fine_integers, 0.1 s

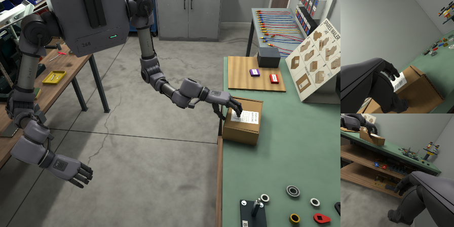R 440 -286 872, -10 24 -96, 77 63 8, 46, tips 15 17 124, 23 77 126, 5 78 125, -14 78 121, -34 78 110. L 553 361 919, 48 34 -81, -65 -48 -59, 59, tips 15 -9 124, 24 -83 125, 5 -83 125, -11 -40 66, -27 -37 59. Base. Camera 1104 -248 1660, -65 36 -67, 52 85 -5
44001,-28632,87211,-12444,-26557,-2672,4596,1481,1652,12395,2322,7722,12559,500,7774,12512,-1354,7787,12146,-3448,7763,10952,55292,36083,91910,-22805,11616,-3798,5895,1538,-931,12411,2382,-8343,12498,500,-8309,12515,-1130,-4003,6604,-2700,-3740,5949,0,0,0

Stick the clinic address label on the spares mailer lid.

43998,-28643,87211,-12443,-26556,-2668,4558,1488,1641,12396,2367,7703,12558,500,7741,12527,-1380,7789,12143,-3430,7752,10953,55541,36282,91969,-22789,11611,-3794,5716,1492,-1139,12460,2380,-8350,12495,500,-8390,12545,-1133,-4011,6573,-2704,-3747,5916,-15,11,1
